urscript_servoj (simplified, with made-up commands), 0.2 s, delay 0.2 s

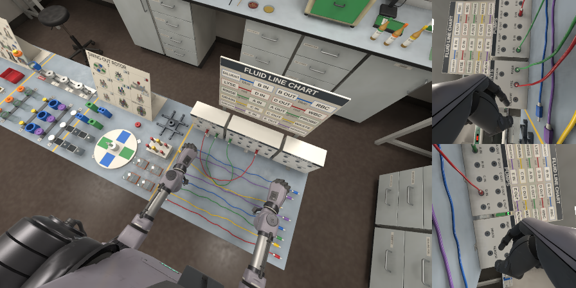R joints -19 -7 98 83 10 -133, 440 -237 99, 60 -56 -57, 80 42 43, 9, tips 15 29 125, 22 63 125, 5 44 74, -11 40 66, -27 38 59. L joints -21 3 98 92 8 -138, 427 286 89, 63 55 -55, -78 51 -37, 9, tips 15 -29 124, 22 -63 126, 5 -44 75, -11 -40 66, -27 -37 60. Torso joints 778. Base. Camera 211 23 925, 33 15 -93, 42 -91 0
right: servoj([-0.3376, -0.1257, 1.7088, 1.4427, 0.1825, -2.3234])
right: rq_move(230)
right: set_thumb([0.015, 0.029, 0.125])
right: set_index([0.022, 0.063, 0.125])
right: set_middle([0.005, 0.044, 0.074])
right: set_ring([-0.011, 0.040, 0.066])
right: set_little([-0.027, 0.038, 0.059])
left: servoj([-0.3678, 0.0526, 1.7158, 1.6039, 0.1421, -2.4002])
left: rq_move(231)
left: set_thumb([0.015, -0.029, 0.124])
left: set_index([0.022, -0.063, 0.126])
left: set_middle([0.005, -0.044, 0.075])
left: set_ring([-0.011, -0.040, 0.066])
left: set_little([-0.027, -0.037, 0.060])
set_torso([0.778])
set_base([0.000, 0.000, 0.0000])

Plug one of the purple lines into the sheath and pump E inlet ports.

right: servoj([-0.2418, -0.1556, 1.6057, 1.6407, 0.6019, -2.4814])
left: servoj([-0.2658, -0.0872, 1.6203, 1.7083, 0.5783, -2.5108])
left: set_ring([-0.011, -0.040, 0.067])
left: set_little([-0.027, -0.037, 0.059])
set_base([0.000, 0.000, -0.0001])
